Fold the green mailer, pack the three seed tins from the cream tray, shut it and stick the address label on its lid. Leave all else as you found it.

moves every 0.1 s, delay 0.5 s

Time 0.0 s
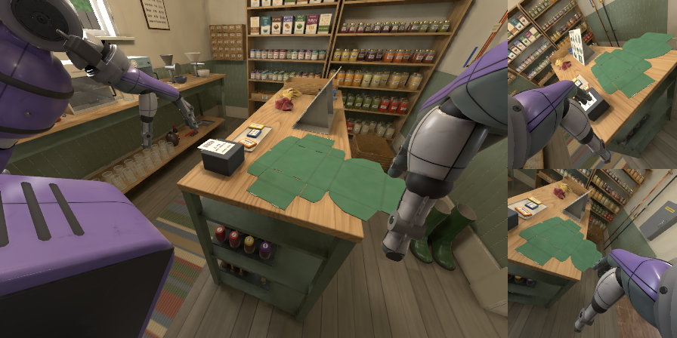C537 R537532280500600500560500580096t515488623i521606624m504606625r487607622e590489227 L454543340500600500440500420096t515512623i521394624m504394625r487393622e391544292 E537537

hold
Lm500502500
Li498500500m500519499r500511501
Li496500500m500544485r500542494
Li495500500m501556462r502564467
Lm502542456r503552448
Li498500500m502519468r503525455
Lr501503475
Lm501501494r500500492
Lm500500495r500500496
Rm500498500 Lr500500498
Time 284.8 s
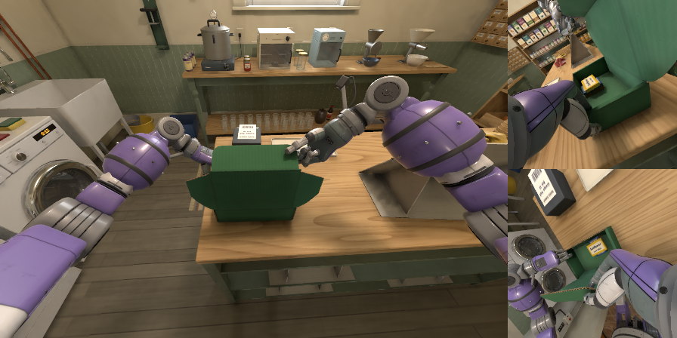C546 R521568328409510459499597525008t515528624i516557624m507545564r490543558e600561278 L472612342513598487401512495010t515471624i516437625m507455564r490458558e419574282 E500546

Lm500499505
Rm500500501 Lm500499505
Lm500498506
hold
R508499503 L501498499m500498506
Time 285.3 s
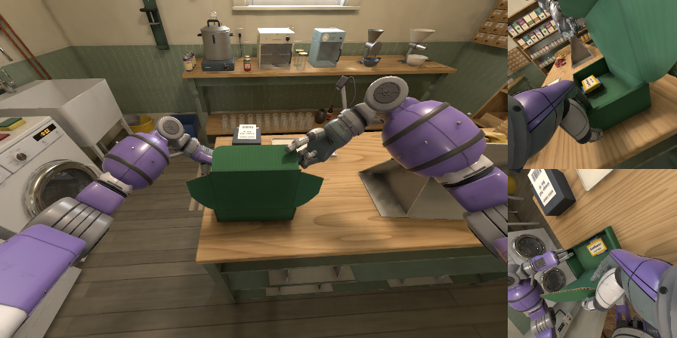C546 R521568328409510459499597525022t515520625i515572625m506544573r490540565e600562278 L472612343513598487401513495021t515479624i515427625m506458571r490460565e418574283 E500546

R523498510 L501487499m500498506
R533497515 L501478500m500498504
R536496516 L500474501m500500499e494488505
R529497510506496499500 L491469498503494500500
R518500502517491497500 L475458493508483499500
R512500495525487496500 L465454487506474498500m500500498
R510500492528485496500 L467458484500471496500m500500498
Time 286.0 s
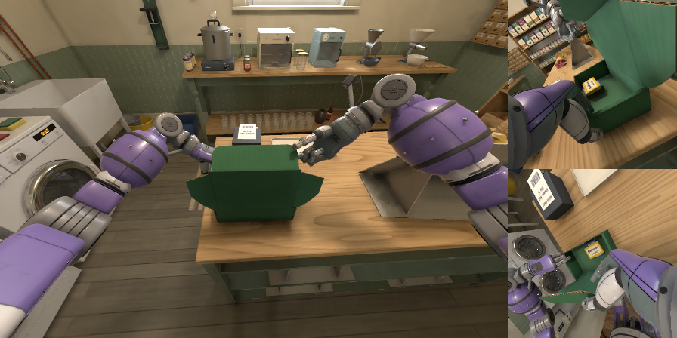C546 R527567331409510459499597524022t515520625i515572625m506543574r490541566e601561277 L472608342513598487401512495022t515479624i515427625m506456578r490460566e418574283 E500546

R511501494528485496500 L476468485492471494500
R512502495527486496500 L484479487484472493500
R511501494527486496500e514496483 L488486487480474492500
R510501492527485496500 L489488485479475492500
R510501491527485496500 L489488484479474492500
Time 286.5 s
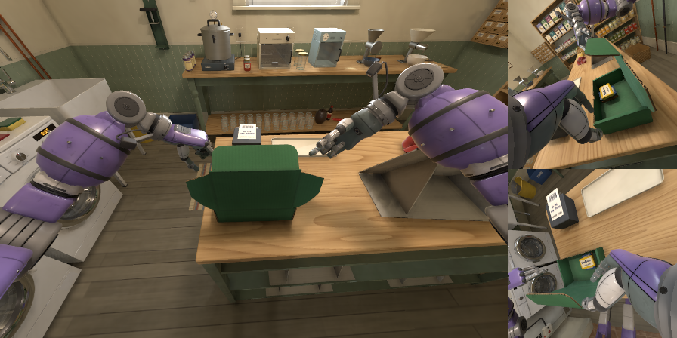C546 R540567333417526451498587550022t515520625i515572625m506543574r490541566e604557276 L462587339516599498406515468022t515479624i515427625m506456576r490460566e404569275 E500546

R510503491527486496500 L489489485479474492500
R505507488526486497500 L495494482480476492500
R497514483524487497500 L504503477481478492500
R495514484518490497500 L507506480486483494500
R497506491508496499500 L504503490493493497500
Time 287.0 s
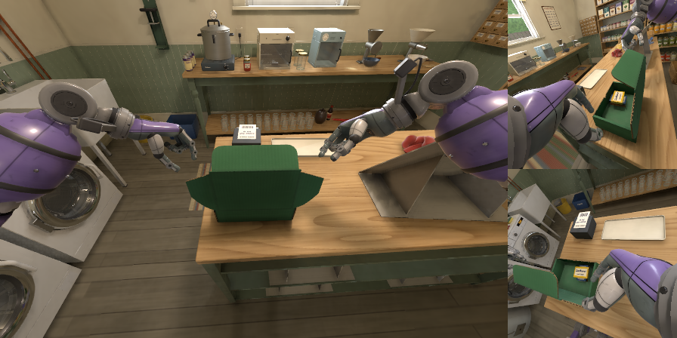C546 R547569328436561454482547587022t515520625i515572625m506543574r490541566e612556266 L454575329537591479441505420022t515479624i515427625m506456575r490460566e389563260 E500546

L501501498
L500501501500500500500
hold
hold
hold
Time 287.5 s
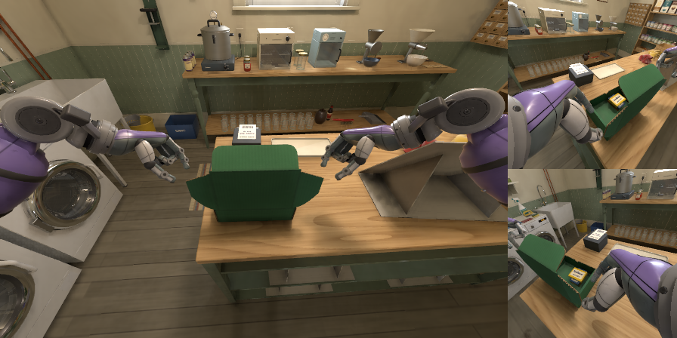C546 R548574322447579468466515593022t515520625i515572625m506543574r490541566e618556255 L455575320555578471470486406022t515479624i515427625m506456575r490460566e384560251 E500546

hold
L500499501
hold
hold
hold
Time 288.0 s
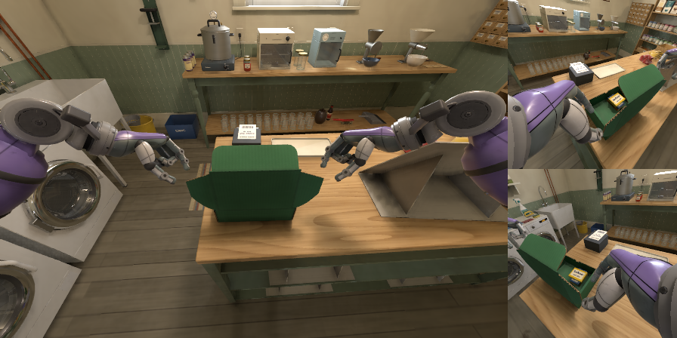C546 R548574322447578468466514593022t515520625i515572625m506543574r490541566e618556253 L455575320555578471470486406022t515479624i515427625m506456575r490460566e383560250 E500546

R496506498t501507499i500496500 L504506497t500496500i500504500
R492511495501500500500 L507511495500499500500
R491513494 L509512494501499500500t500496500i500504500
R491513494t500504500i500496500 L509513494501499501500t500496500i500504500
R491512495501499500500 L509513494i500504500
R491513495t499503500i499496500 L509512494501499500500t500497500i500504500
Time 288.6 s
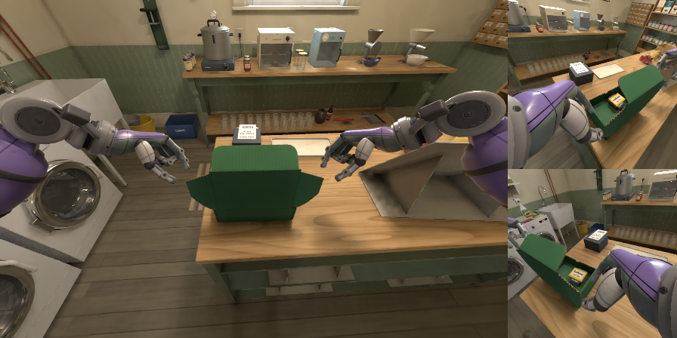C546 R548574322447578468466514593022t515520625i515572625m506543574r490541566e618556253 L455575320555578471470486406022t515479624i515427625m506456575r490460566e383559251 E500546

R491513495t500503500i500496500 L508513494t500497500i500504500
R492512494t500504500i500496500 L508512494501499500500t500497500i500504500
R495507497501500500500i500496500 L505507497t500496500i500504500
Rt500504500i500496500 Li501505500
R500500500t499504500i500496500 L500500500t500496500i501505500
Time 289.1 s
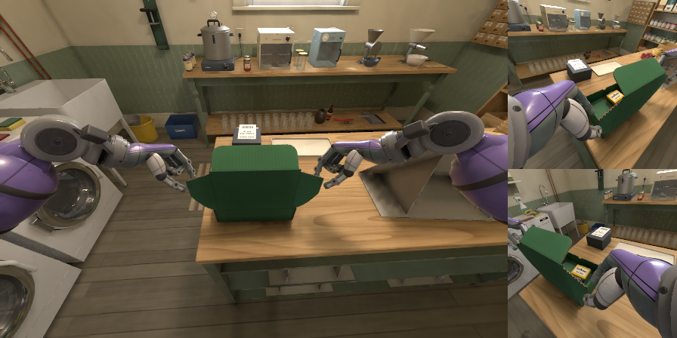C546 R543581319447579469465513593012t515528624i516567625m506543574r490541566e618558252 L459581317555579472472486405013t515473624i515433625m506456575r490460566e383561248 E500546

R500500501500499501500t500504500i501495500 L500500501500501500500t500496500i501505500
R499501506499492502500t500504500i501495500 L501501506499508499500i500505500
R498503511498484502500t500504500i500495500 L502502511498516497500t500496500i500505500
R497503514498480503500t500499500i500495500 L502503514498520496500t499496500i500505500
R496502514498479503500i500495500 L502503514499521496500t499500500
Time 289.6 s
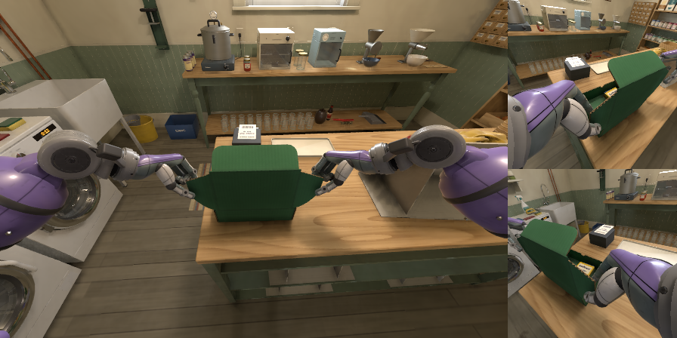C546 R540586318447579470465512593004t515533624i515562625m506543574r490541566e618560250 L463586315556579474473488404006t515468624i516439625m506456575r490460566e384563246 E500546

R495502512500480504500t500505499i501496499 L505502512501520496500t500493498i501507497m500500499
R493501510503481507500t501516495i502488495m500500498r500500498 L507502511503519494500t502483493i503515492m500500497r500500497
R492502510504481508500t503527490i504481490m500500497r500500497 L507502511504519493500t503473488i504521488
R490502510504481508500t503529488i505479489m500500497 L509501511504519493500i504519490m500500497r500500497
R489501508504482508500i504480489m500500497r500500497 L511501509505519492500m500500497r500500497
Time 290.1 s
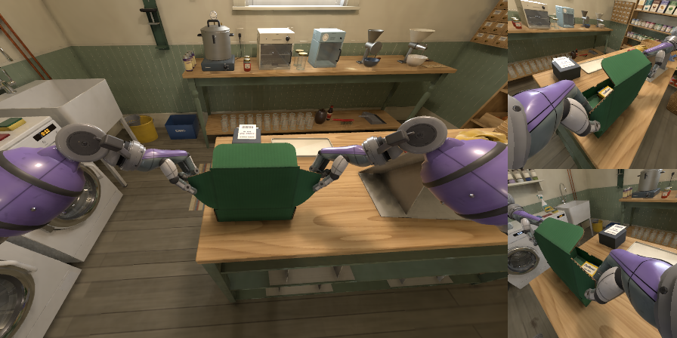C546 R539587321452576458446512583000t515537625i516555626m506543574r490541566e612565259 L463586318552576462454487412000t515464625i516446626m506456575r490460566e389568254 E500546

R488501506504482508500m500500497r500500497 L512500507505519492500t502476490m500500497
R487501504505482508500t503525489i504479489m500500497 L512500505505518492500i504520490m500500497r500500497
R486500502505482507500m500500497r500501497 L513500503505518492500m500500497r500499497
R486500501504481506500 L514500502505519494500
R486499499504481505500m500500497r500501497 L514499500505519495500t504479491m500500497r500499498
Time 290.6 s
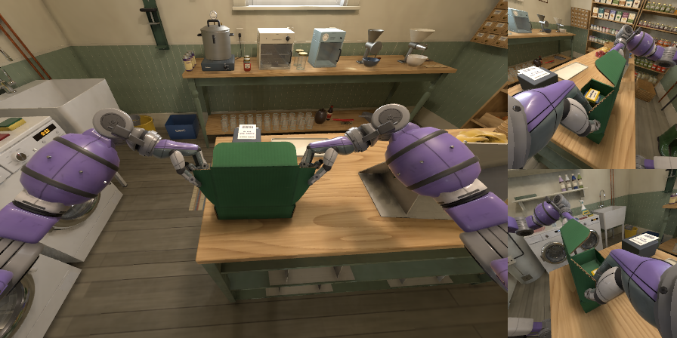C546 R535587327462573444417499555000t515538624i517551624m506544571r490541563e597570276 L466587324542573447422500438000t516462623i517450624m506456571r490460562e403573271 E500546

R485498497505480504500 L516499498505520496500
R484498495505480503500t504522490m500500497r500501498e480488518 L516498496505520498500m500500497r500499498
R483498494504480502500e484483517 L517498495505520499500e518486518
R484497492504480501500e484482516 L517497493504520499500e515481518
R485497490504480501500t506522491i504477488m500501499r500501499e484483513 L516497491503520499500m500499498r500499499e515481516
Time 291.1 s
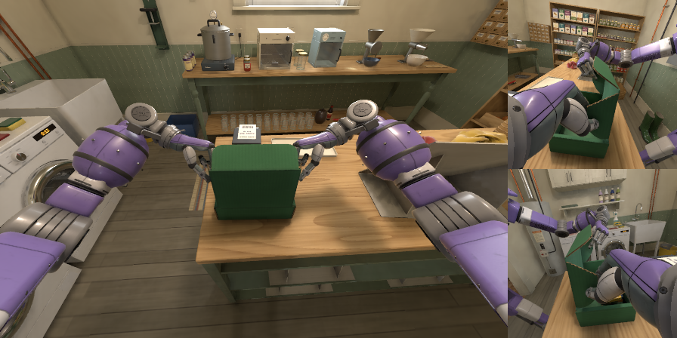C546 R530587328471573438405485526000t515540624i517552625m506544567r490542559e586569285 L472587326533573441407515466000t514461623i517449624m506456567r490459558e413572280 E500546

R487498491503484501500e488484511 L513499492503517500500e511483513
R499501500499501500500e505490502 L501501500500500501500e491487503
R512502509496518499500 L488502508496481501500t507479491e472497490
R519502511496527498500t506519492i503482491m500500499 L481502509495473501500t506482493i503518492e463504480
R520502507496528498500t507521491i504480490 L479503506496472502500t506490497i502511496e462508474
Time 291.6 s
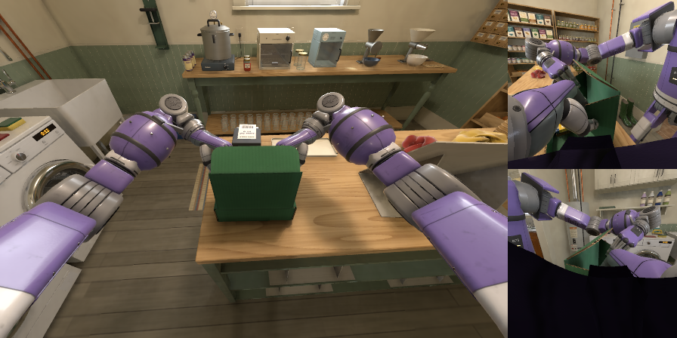C546 R522586325492578437403479487000t514541623i517552625m506544564r490543556e575562294 L479586324513577438402521505000t514460623i517449624m507456564r490458556e424566291 E500546

R521501503497527497500t506522490i504477488 L478501502498472503500t505488496i502513494e461509469
R521501500498526496500e539508470 L479501499498474503500t504486495i502517492e462506468
R513500499500517498500e525506479 L487500499499484502500t504483493i503519491
Lt504480492i503520490
Lt503479491i502522489
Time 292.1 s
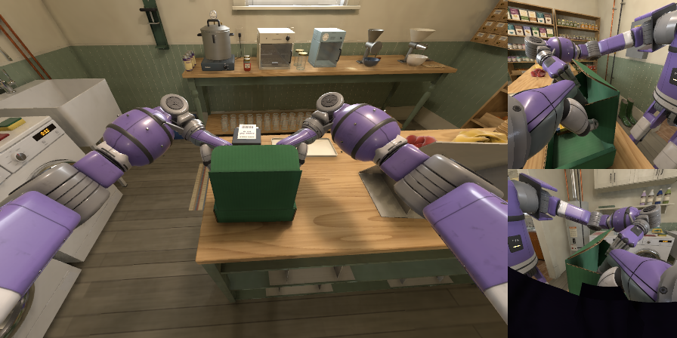C546 R524586326487576437402481497000t514541623i517552625m506545563r490544555e581559293 L478586325518576438402520496000t514460623i517448625m507455562r490457555e417562290 E500546

Lt503482493i502518491
R501500500 Lt503490496i501511495
Rt504517494i503482492 L500500499t502494498i500506497
Rt501506498i501494498 Lt501498499i500502499
Rt500499500i500501500 Lt499500500i501500500
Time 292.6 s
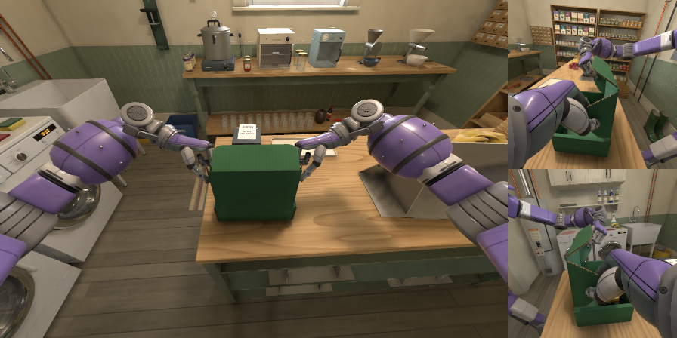C546 R531586327468576443406485532000t515541623i517553625m506545562r490544555e596561282 L470586326536576445409515461000t516461623i518448625m507455562r490457555e403564278 E500546

Rt500499500 Lt500501500i501499500
Rt500498500i500501500 Lt500501500i500499500
Rt501498500i500502500 Lt500502500i499498500
Rt500494500i499506500m500500502r500499502 Lt500506500i499493500m500500502r500501502
Rt500488500i499512500r500499505 Lt500513500i499487500r500501505
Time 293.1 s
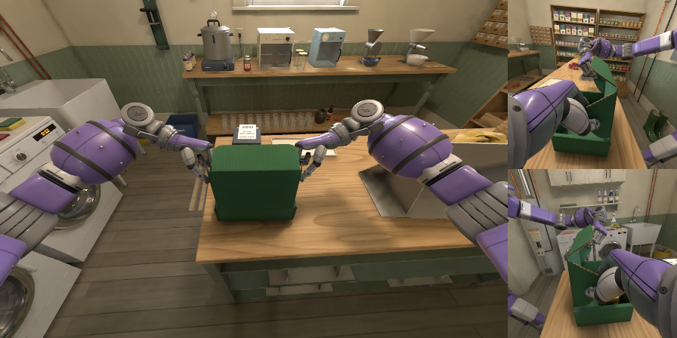C546 R531587327468576443406485532000t515540624i516553625m506545562r490544555e596561282 L470587325536576445409515462000t516462623i517447625m507455562r490457555e403564278 E500546

Rt500484500i499517500m500500505r500499505 Lt500517500i499482500m500501507r500502508
Rt500482500i499519500m500499508r500499505 Lt499519501i498481501m500503506r500502506
Rt500481500i499519500r500499505 Lt499519500i499481500m500501508r500501505
Rt500481500i500518500m500500506r500499504 Lt499519500i499482500m500500506r500500503
Rt500485500i500514500m500500504r500499504 Lt500513500i500486500
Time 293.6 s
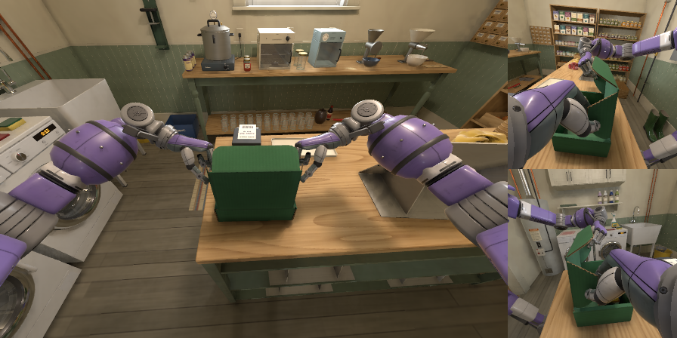C546 R531587327468576443406485531000t515536624i517556625m506545563r490543556e596561282 L470587325536576445409515462000t516465624i517444625m507455563r490457556e403564278 E500546

Rr500499502 Lt500507500i500492500
Lr500500501
hold
R500499501 L499499501
R502494505 L497493505
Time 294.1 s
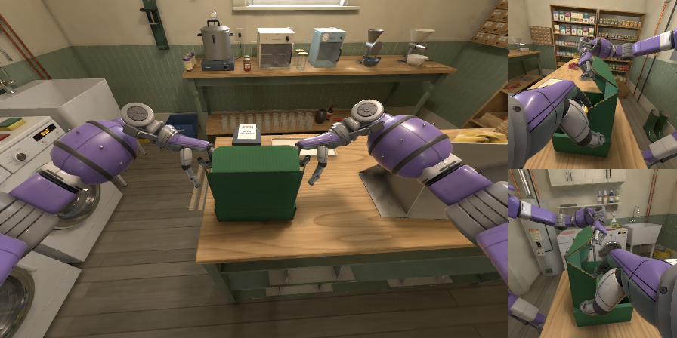C546 R531587327468576443406485531042t515507624i515587626m506544572r490541564e596561282 L470587325536576445409515462045t515495624i515413625m507457573r490460565e403564278 E500546

R505487510 L494487509
R507485512 L493485511
R507484512 L492485512
R506485512 L492484511
R506483510501499500500 L493483510502501500500
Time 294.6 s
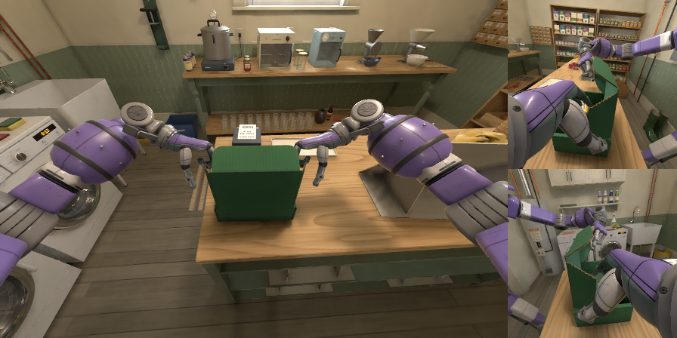C546 R532585328468576443406485531051t515501624i515592625m506544574r490540566e596561283 L470585326536576445409515462051t515499624i515408625m507456574r490459566e403563278 E500546

R508480500510494502500 L493481501510506498500
R509477490520488505500 L493477491519512496500
R509474485524485507500 L493474485524515495500
R509475485524485507500 L493474484524515495500
R508474484523486508500e516493489 L494474485524515494500
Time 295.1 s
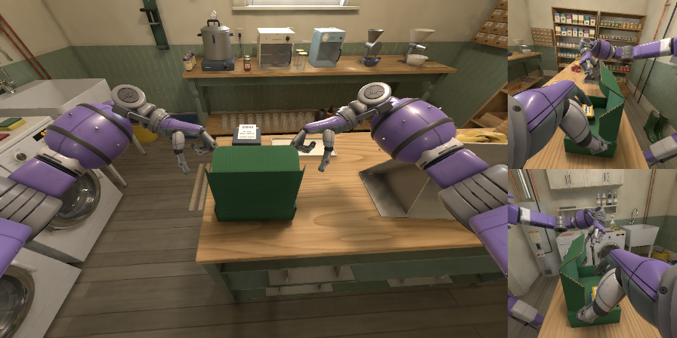C546 R535578334468576443406484531051t515501624i515592625m506544574r490540566e593557286 L466578332536576445409515462051t515499624i515408625m507456574r490459566e405559282 E500546

R503472483521487509500 L498472484522514492500
R491467480516491513500 L510467481516510487500e491499492
R481467479508495516500 L520466480509505484500
R485478486502498511500 L515478487504502489500
R495492496 L505493496
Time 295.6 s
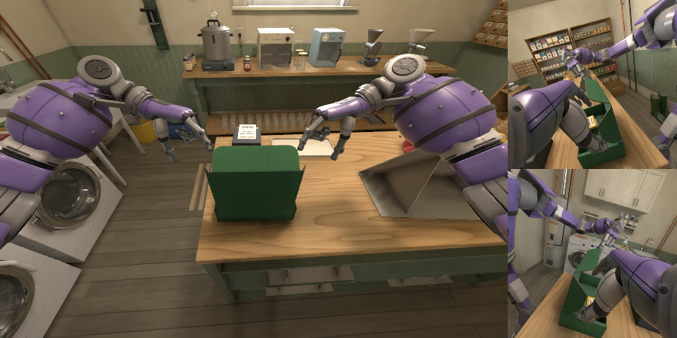C546 R540564329469591471406467496051t515501624i515592625m506544574r490540566e600553282 L462564327532591473406533497051t515499624i515408625m507456574r490459566e400556279 E500546

R499500501499500501500
R500501501
R500501500 L500501500
R500508500499500500500e494516503 L500508501499500500500e507516504
R500518501e488536508 L500518502498500500500e513535508
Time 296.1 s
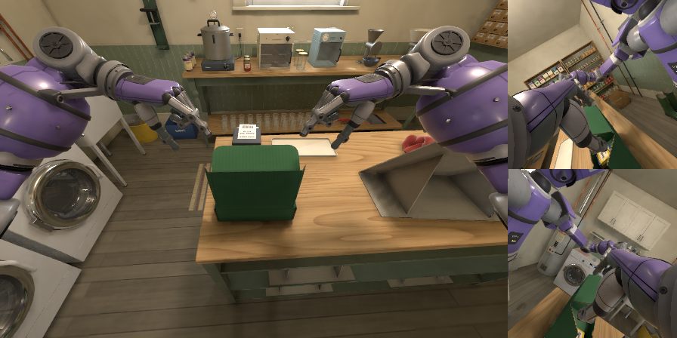C546 R534550321455588483414452481051t515501624i515592625m506544574r490540566e604553279 L468550320546588486413548514051t515499624i515408625m507456574r490459566e397556276 E500546

R500525502499500500500e486546510 L501525502e513544509
R500524501e488543509 L501524500e511542508
R499522499e490538508 L500522499e509537507
R500520499e490535508 L500519499e508534507
R500514499501500500500e491530509 L500514499501500500500e508529508
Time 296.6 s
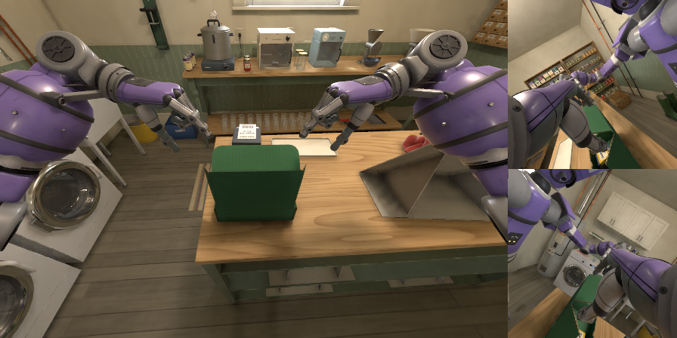C546 R534552320454587481415451482051t515501624i515592625m506544574r490540566e601559279 L468552319547587484413549512051t515499624i515408625m507456574r490459566e400561276 E500546

R500506499e492522509 Le507521509
R500501499e494510506 L500501499501500500500
hold
hold
hold
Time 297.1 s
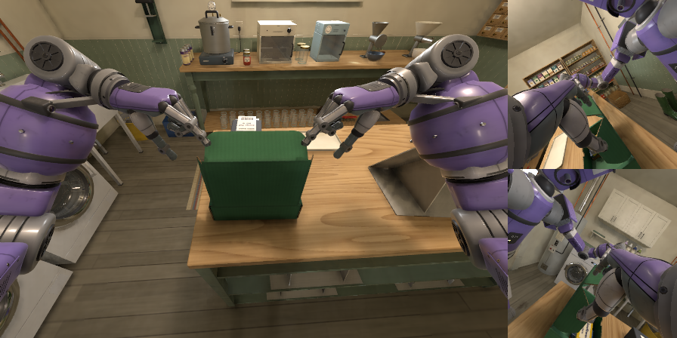C546 R534551315454587481415451482051t515501624i515592625m506544574r490540566e596564277 L468551313547587484413549512051t515499624i515408625m507456574r490459566e404566274 E500546

hold
R495505500500500502500 L505505500500501497500
R490510500500500505500 L511510500500501495500
R488513501500499506500 L513513500500500494500
R488512501500499505500 L512512500500501495500
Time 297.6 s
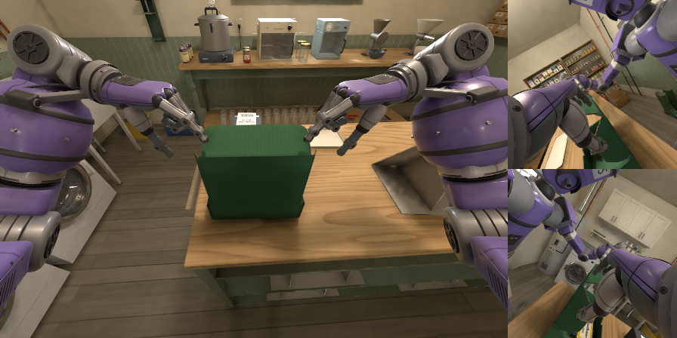C546 R534548313454587482415451482051t515501624i515592625m506544574r490540566e594567278 L468548312547587485414549513051t515499624i515408625m507456574r490459566e406567275 E500546

R488508503501495502500 L512508503500505498500
R488504505502490498500 L512504505501510502500
R488502506501488496500e489487518 L512502506501512503500
R488502505501489497500e493485516 L512502506501511503500
R488502504501491499500e493488512 L512501505501509502500
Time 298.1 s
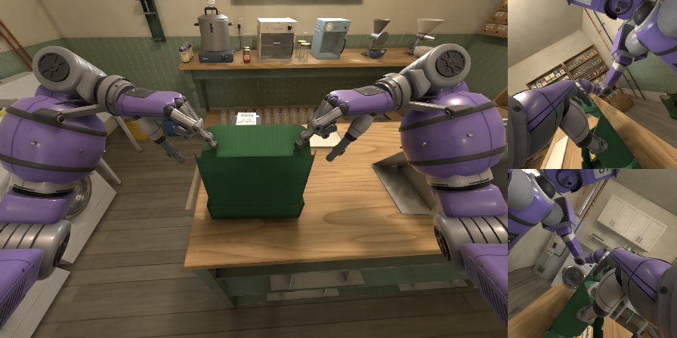C546 R530553314449584482418446481051t515501624i515592625m506544574r490540566e592571277 L473553312553584485417555514051t515499624i515408625m507456574r490459566e408572274 E500546

R488501504500494501500e493491509 L512501505500506500500e508492509
R492503507499501502500e501496501 L508503507500499498500t500498500e497495501
R496505510499509502500t499502501e508502494 L503505510499491497500e491502493
R498507511499514502500e511507489 L501507511499486498500
R499509512499516501500 L500509512500484499500t499498501
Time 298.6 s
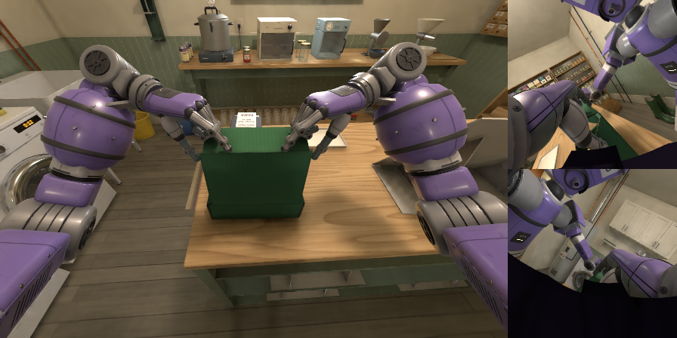C546 R524554316455586475422448466052t515501624i515592625m506544574r490540566e586567283 L479554314547585477420552529052t515500624i515408625m507456574r490459566e416570281 E500546

R500511514499514501500t500503500 L499511514500486499500t500497501
R500513516500512502500t501503500i500496500 L499513516499488498500
R500515516500511502500t501507501i500491501m500500497r500500498e499512492 L499515516499490498500
R501516515500511501500t501506501r500500497e498513492 L499516515500490499500t501499500i500503500
R501516513500511501500m500500497e501511491 L499516513500489499500t500495501i500507501m500500499r500500499
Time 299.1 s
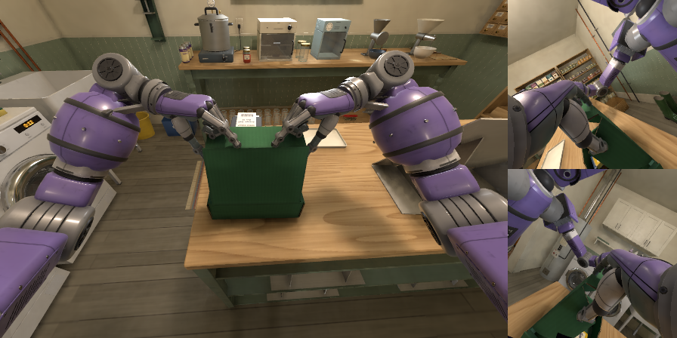C546 R520556321450584479420446475053t514500625i516593625m506544574r490540566e587566283 L482556319552584482418555520052t515500624i515408625m507456574r490459566e415569281 E500546

R500517512500511500500t500503500i501493501m500500497r500500497 L500516511500489500500t500493500i500510501m500500497r500500497
R500519511500511498500t500503500i501492501m500500497r500500497 L500517511500489501500i501509501
R500518509500510498500m500500497 L499517509500490502500m500500497r500500497
R500512505500506499500t500503500m500500497r500501497 L499511505500493501500t500496500m500500497r500500497
R501504501500502499500t500504500m500500497 Lt501497500m500500497
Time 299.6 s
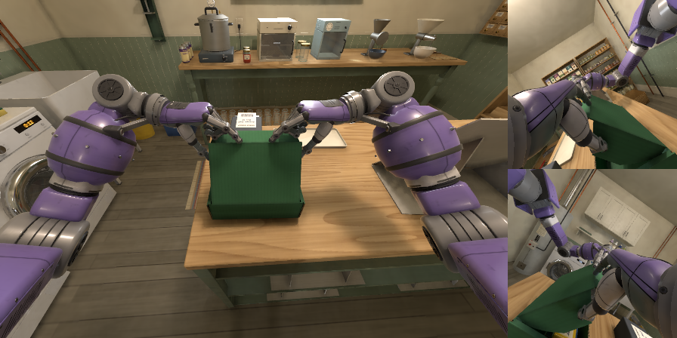C546 R520564330443581491419442496049t515503625i515591625m506544572r490540563e589572278 L481564329558581494418558499052t515499625i515407625m507456574r490459566e412575275 E500546

Rt501504500i500496500 Lm500500497r500499498
Rt501502500i500497500r500501499 Lt501498500i499501500m500500499
Rt501500500i500499500r500500501 L498500500500500501500t501499500i499500500m500500501r500500501
Rm500500502r500500502 L482494498500501503500t501500500m500500503r500501502
Rt501499500i500500499m500500503r500499503 L465489495501502504500r500501503
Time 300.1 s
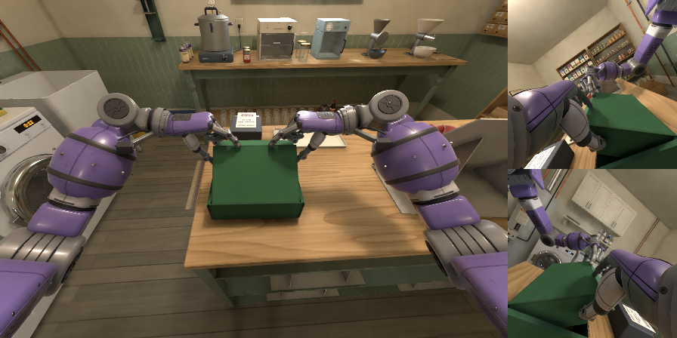C546 R520570334443582499418443507047t514504625i515588626m506544567r490541559e590575274 L481570333557582502419557487045t514495625i516413626m507456570r490459562e411578271 E500546

R499500500m500500504r500499503 L457496490502502508500t500503500i500495500m500500505r500501505
R499500501500500499500t501499500m500500503r500499503 L460509486502503511500t500504500
R499498502500496494500i499500500m500500503 L474521483501504511500
R498495504501491489500r500500502 L487531483501503510500
R498494505501489486500i499502501m500500502 L499539488500502507500
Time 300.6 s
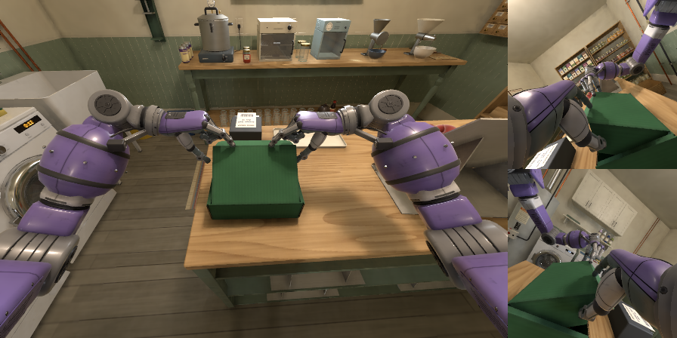C546 R521570334443582499418444507047t514503625i516589626m506544567r490541560e590575274 L473568332554584502417554489045t515495624i515414626m507456570r490460562e407575270 E500546

R499494506501489485500t500499500i500504500m500500503r500500503 L506541492
R499494505501489485500i500504500 L506526496500500501500
R499495504500492488500 L502508499
Ri500502500 Li500498499
hold
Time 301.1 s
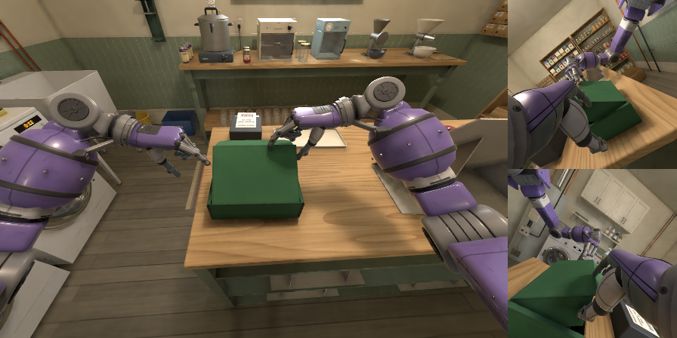C546 R520569335453588495412453499048t515502625i515588625m506544571r490540564e589571279 L460578324539592503408539494051t515498625i515409626m507456574r490460566e399574263 E500546

R500500500500500500500
R500500500500499499500
R500499500500498498500i499500500 Li500497500
R500498501501496494500 L500500500500499500500
R499496503501492489500i499499500
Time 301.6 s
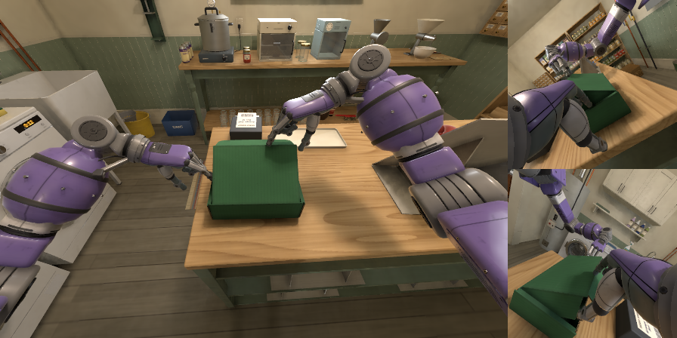C546 R521567337472596490405471486051t515502625i515593626m506544574r490540566e583560289 L462588323537593502407538495051t515498625i515409626m507456574r490460566e400577259 E500546

R494494503501492485500 Li500497500
R487493502502495484500i500498500e484476514 Li500497499
R489495501502498488500e490482509 L500502500
Ri500499500e497492503 L501506500
L501509500
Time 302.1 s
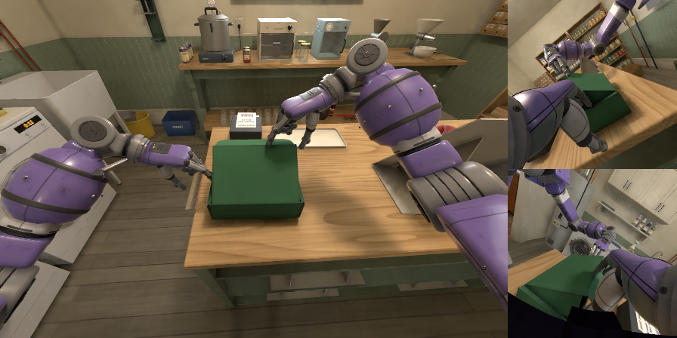C546 R521566337479597490405477481052t515502625i515594625m506544574r490540566e581558290 L462588323537593503408538494051t515498625i515409626m507456574r490460566e400578259 E500546

R500501500 L501510500
R488501501500494502500i501500500 L500508500
R473501504499487504500i501500499e474491511 Li500502501
R465502506498483505500 Li501504502
R465502506498482506500 Li501505502
